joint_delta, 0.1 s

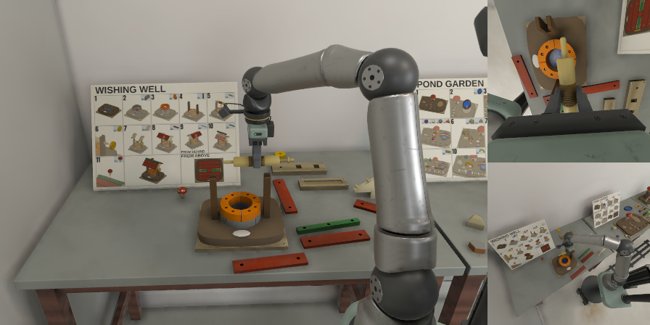R joints 56 20 31 94 -11 70 -52, 464 -265 1103, 0 0 -100, 48 -88 0, 27. Torso joints 519. Camera 71 585 1611, 40 -78 -48, -89 -45 -1

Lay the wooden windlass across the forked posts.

R461498508516499487548489
